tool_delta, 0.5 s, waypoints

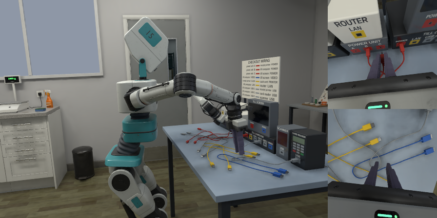R 351 385 1053, 14 99 2, 17 -1 -99, 26. L 452 402 1465, 70 70 12, 17 0 -99, 12. Base. Camera 444, -1 15 99, 100 5 0

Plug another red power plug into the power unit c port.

R501500500501501500500 L517498515500500500488 B500500500
